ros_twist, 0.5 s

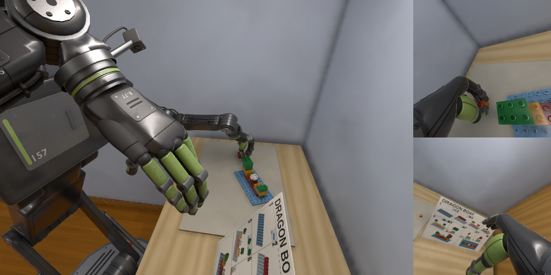R 464 -58 438, 0 0 -100, 100 0 0, 96, tips 15 -12 123, 21 106 124, 4 106 125, -13 107 122, -28 104 102. L 454 540 60, 0 -1 -100, -48 -88 1, 7, tips 15 -35 124, 24 -56 125, 6 -58 125, -10 -40 62, -21 -40 56. Base. Camera 611 -230 648, -35 77 -54, 91 41 -1

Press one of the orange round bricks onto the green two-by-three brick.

right_twist: {linear: {x: 0.000, y: 0.000, z: 0.000}, angular: {x: 0.00, y: 0.00, z: 0.00}}
right_gripper: {position: 0.096}
right_thumb: {thumb_x: 0.000, thumb_y: 0.000, thumb_z: 0.000}
right_index: {index_x: 0.000, index_y: 0.000, index_z: 0.000}
right_middle: {middle_x: 0.000, middle_y: 0.000, middle_z: 0.000}
right_ring: {ring_x: 0.000, ring_y: 0.000, ring_z: 0.000}
right_little: {little_x: 0.000, little_y: 0.000, little_z: 0.000}
left_twist: {linear: {x: 0.056, y: -0.105, z: 0.137}, angular: {x: 0.00, y: -0.01, z: -0.09}}
left_gripper: {position: 0.000}
left_thumb: {thumb_x: -0.001, thumb_y: -0.002, thumb_z: -0.002}
left_index: {index_x: 0.000, index_y: 0.005, index_z: -0.002}
left_middle: {middle_x: 0.000, middle_y: 0.002, middle_z: -0.002}
left_ring: {ring_x: -0.001, ring_y: -0.002, ring_z: -0.008}
left_little: {little_x: -0.001, little_y: -0.002, little_z: -0.005}
cmd_vel: {linear: {x: 0.000, y: 0.000}, angular: {z: 0.000}}
